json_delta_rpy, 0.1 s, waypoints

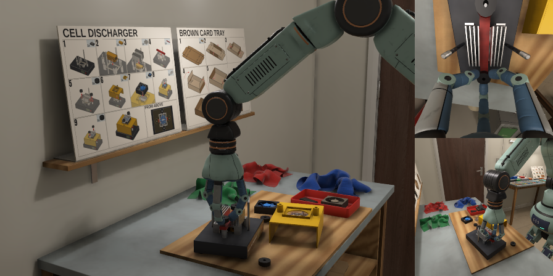R 525 96 95, -1 1 -100, -96 27 1, 20, tips 0 -18 145, 16 9 145, -16 9 146. Base. Camera -24 1043 495, 52 -83 -20, -85 -53 -1

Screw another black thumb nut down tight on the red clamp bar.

{"arm": {"position": {"x": 0.1, "y": 0.0, "z": -0.4}, "rotation": {"roll": 0.0, "pitch": -0.1, "yaw": -0.6}, "grip": 0.04, "thumb": {"thumb_x": 0.0, "thumb_y": 10.5, "thumb_z": -4.7}, "index": {"index_x": -13.8, "index_y": -7.3, "index_z": -7.0}, "middle": {"middle_x": 15.3, "middle_y": -9.6, "middle_z": -8.0}}, "base": {"forward": 0.1, "left": 0.1, "turn_left": 0.0}}
